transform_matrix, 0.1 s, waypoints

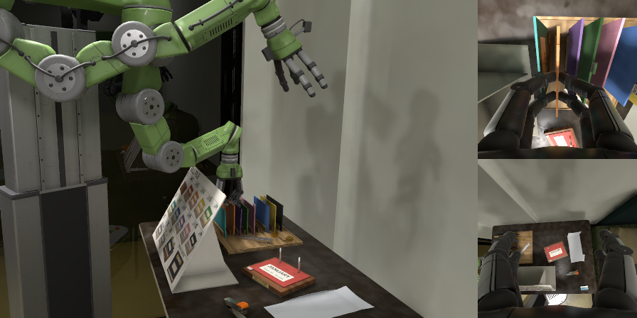R 464 405 563, 23 50 -83, 87 -48 -5, 126, tips 18 -74 147, 18 74 147, -18 74 147, -18 -74 147. L 65 553 130, 0 0 -100, 47 88 0, 0, tips 18 6 145, 18 -7 146, -18 -6 146, -18 7 145. Base. Camera 1063 -484 578, -66 72 -20, 73 68 2
right matrix: 0.429 0.873 0.231 0.464 0.718 -0.484 0.500 0.405 0.549 -0.048 -0.835 0.563; gripper: 0.126; thumb: 0.018 -0.074 0.147; index: 0.018 0.074 0.147; middle: -0.018 0.074 0.147; ring: -0.018 -0.074 0.147
left matrix: -0.882 0.471 -0.002 0.065 0.471 0.882 0.001 0.553 0.002 0.000 -1.000 0.130; gripper: 0.000; thumb: 0.018 0.006 0.145; index: 0.018 -0.007 0.146; middle: -0.018 -0.006 0.146; ring: -0.018 0.007 0.145
base: 0.000 0.000 0.000

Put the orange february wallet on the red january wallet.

right matrix: 0.429 0.874 0.231 0.465 0.717 -0.484 0.501 0.404 0.549 -0.049 -0.834 0.563
left matrix: -0.886 0.463 0.000 0.120 0.463 0.886 0.000 0.519 0.000 0.000 -1.000 0.152; thumb: 0.018 -0.017 0.131; index: 0.018 0.028 0.122; middle: -0.018 0.029 0.122; ring: -0.018 -0.026 0.122
